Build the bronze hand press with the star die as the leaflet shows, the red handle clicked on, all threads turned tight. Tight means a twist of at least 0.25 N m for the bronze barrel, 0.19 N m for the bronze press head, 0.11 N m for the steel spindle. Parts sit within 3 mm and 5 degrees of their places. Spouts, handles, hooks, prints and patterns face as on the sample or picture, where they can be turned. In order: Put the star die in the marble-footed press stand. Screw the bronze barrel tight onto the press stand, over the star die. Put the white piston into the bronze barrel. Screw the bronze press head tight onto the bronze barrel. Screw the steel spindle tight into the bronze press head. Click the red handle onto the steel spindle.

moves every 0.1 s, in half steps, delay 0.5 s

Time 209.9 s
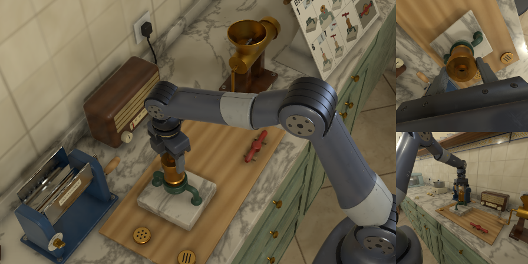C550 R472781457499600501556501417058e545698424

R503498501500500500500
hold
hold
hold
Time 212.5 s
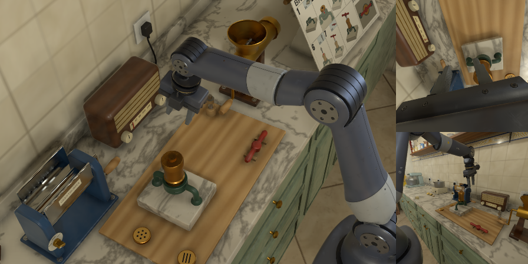C550 R479763485476596517590528467037e559691428

R537562589489432466500
R535564583487436470500
R531566573485442479500
R523558559489452488500
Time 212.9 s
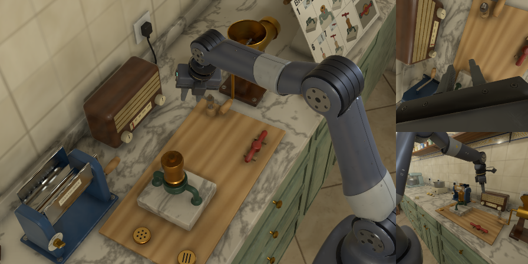C550 R485771505476595521596520518031e557696437

R517550542497464495500
R509536523499478498500
R505522511500488500500
R502510503
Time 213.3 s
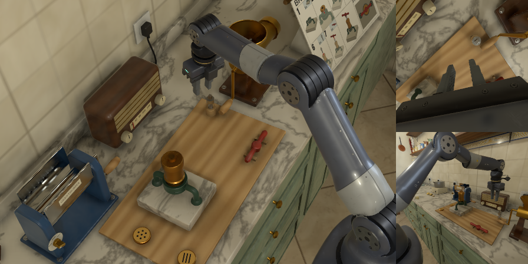C550 R492785525493600507577501563031e548714457

hold
hold
hold
hold
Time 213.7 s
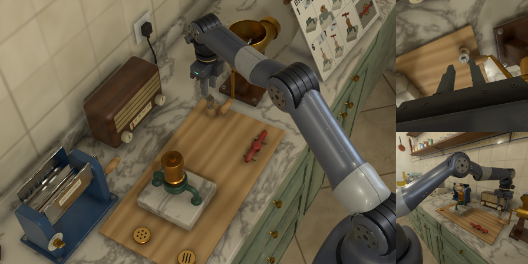C550 R496796535499600500557501582031e545729468

R501498497
R499498496
hold
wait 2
R503508501
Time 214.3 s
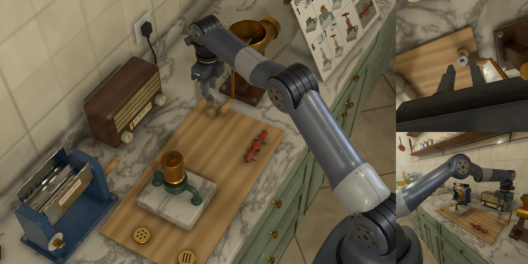C550 R496797536499600500555500584031e545730468

R504518502
R504524502
R503524501
R502520499
R502514499
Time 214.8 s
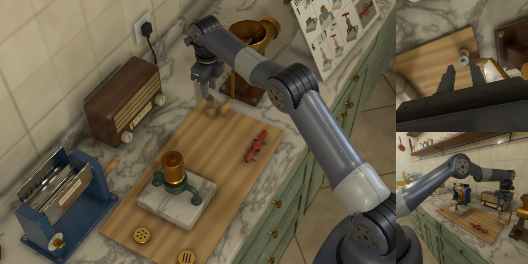C550 R495797536499600500555500584031e545729468

hold
hold
R502498499502500499469
hold
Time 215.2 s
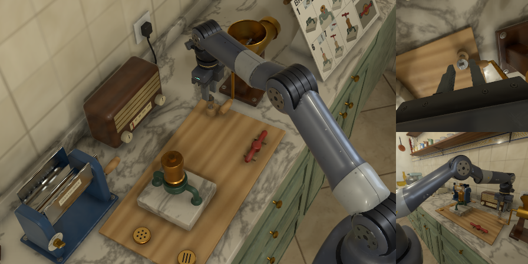C550 R496802536499600500555500584031e545731469

hold
hold
hold
hold
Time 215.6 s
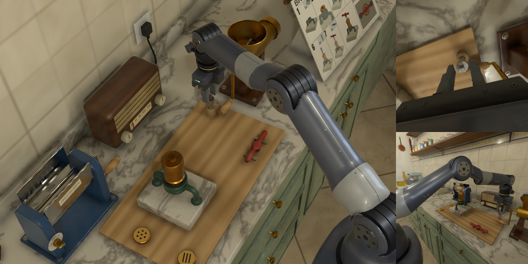C550 R496804536499600500555500584031e545731469

hold
hold
R501484497
R501468497
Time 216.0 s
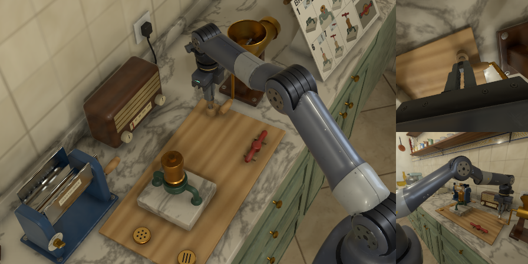C550 R496804536499600501555500584010e545731469

R502442499500496500500
R501422494500492500500
R495408475500478500500
R488406450500464500500
R481412430500454500500
R477420417500448500500
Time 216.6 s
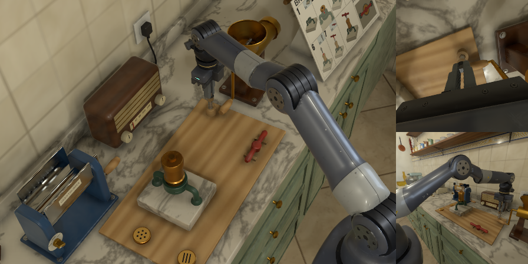C550 R496800536499600501554500584009e545730468

R474432406500444500500
R472436403498440501500
R473440400498438501500
R472446398500438500500
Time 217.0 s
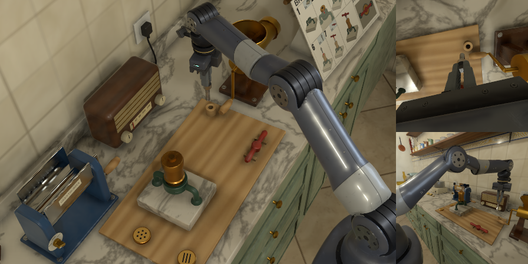C550 R493778527499600501532499595009e546719461

R471450394500436500500
R471454394500438500500
R471458394500440500500
R471464394500442500500
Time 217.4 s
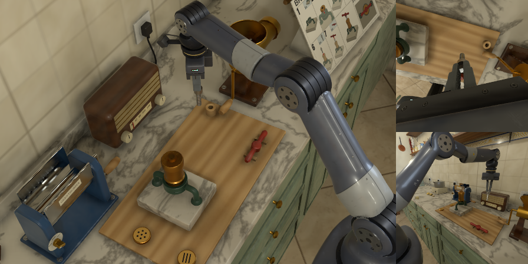C550 R488766508499600501493499600009e547709450

R472470396498448501500
R474478402498456501500
R478490418500464500500
R483502436500472500500
